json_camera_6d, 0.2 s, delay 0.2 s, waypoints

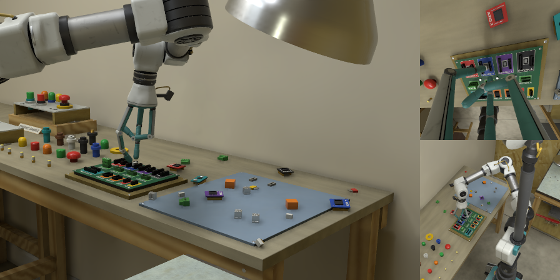R -197 47 1486, -14 95 27, 12 29 -95, 40, tips 0 -18 199, -38 -22 123, -15 9 199. Base. Camera 418, 2 -98 -22
{"arm": {"position": [-0.197, 0.047, 1.486], "rotation": [0.984, 0.101, 0.150, 0.115, 0.289, -0.950], "gripper": 0.040, "thumb": [0.000, -0.018, 0.199], "index": [-0.038, -0.022, 0.123], "middle": [-0.015, 0.009, 0.199]}, "base": [0.000, 0.000, 0.000]}

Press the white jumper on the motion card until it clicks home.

{"arm": {"position": [-0.198, 0.046, 1.482], "rotation": [0.968, -0.041, 0.248, 0.251, 0.114, -0.961], "gripper": 0.040, "thumb": [0.000, -0.018, 0.199], "index": [-0.038, -0.022, 0.123], "middle": [-0.015, 0.009, 0.199]}, "base": [0.000, 0.000, 0.000]}
